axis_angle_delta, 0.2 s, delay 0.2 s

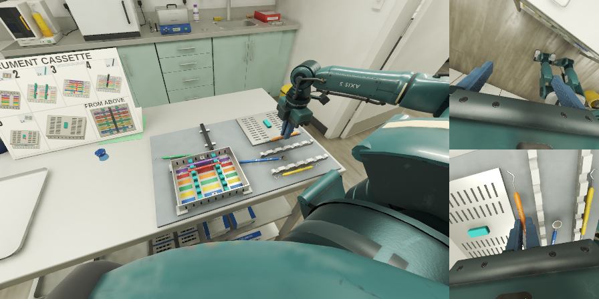R 356 -493 55, 1 1 -100, -96 27 -1, 8. L 288 404 329, 0 0 -100, 0 -100 0, 110. Base. Head -35 46. Camera 95 -47 465, 57 -40 -72, -58 -81 0

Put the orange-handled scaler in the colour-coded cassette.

right position: 0.6 4.6 3.3; rotation: 0.20 0.97 0.14 0.2; gripper: 0.0
left position: 0.0 0.0 0.0
base: 0.0 0.0 0.0
head: 0.1 0.0
